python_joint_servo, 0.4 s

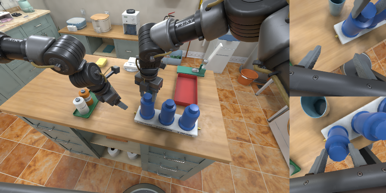R joints 117 -10 -127 86 -49 29 -146, 522 25 187, 1 1 -100, -43 -90 -1, 51. L joints 104 38 -105 129 -59 -11 129, 479 150 193, 28 -32 -91, -76 -65 0, 80. Torso joints 843. Base. Head 5 49. Camera 128 7 636, 65 6 -75, 9 -100 0
right.servo_j([2.043, -0.176, -2.221, 1.501, -0.853, 0.504, -2.554])
right.gripper.move(0.051)
left.servo_j([1.813, 0.665, -1.824, 2.246, -1.036, -0.198, 2.252])
left.gripper.move(0.080)
torso.move(0.843)
base.move(0.000, 0.000, 0.000)
head.move(0.086, 0.853)

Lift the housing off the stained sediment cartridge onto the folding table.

right.servo_j([2.042, -0.185, -2.221, 1.500, -0.859, 0.511, -2.549])
right.gripper.move(0.030)
left.servo_j([1.813, 0.667, -1.824, 2.246, -1.036, -0.198, 2.251])
